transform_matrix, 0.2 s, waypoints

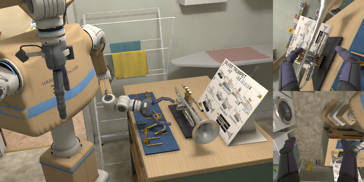R 296 -259 480, 0 0 -100, -57 82 0, 126, tips 0 -74 146, 0 74 147. L 376 345 111, 96 25 -15, 0 -50 -86, 94, tips 0 57 146, 0 -53 147. Base. Camera 728 -716 784, -40 80 -44, 91 42 -6
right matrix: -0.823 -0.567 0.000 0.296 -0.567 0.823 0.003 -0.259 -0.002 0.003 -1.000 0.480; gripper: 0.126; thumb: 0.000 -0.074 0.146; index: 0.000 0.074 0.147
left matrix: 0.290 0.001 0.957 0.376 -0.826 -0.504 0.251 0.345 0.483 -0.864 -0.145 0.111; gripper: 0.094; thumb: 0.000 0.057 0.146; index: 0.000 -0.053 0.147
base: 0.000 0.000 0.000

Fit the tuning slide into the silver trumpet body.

right matrix: -0.824 -0.567 0.000 0.297 -0.567 0.824 0.004 -0.259 -0.002 0.003 -1.000 0.480
left matrix: 0.300 0.016 0.954 0.363 -0.762 -0.597 0.249 0.344 0.574 -0.802 -0.167 0.111; gripper: 0.077; thumb: 0.000 0.051 0.146; index: 0.000 -0.041 0.144
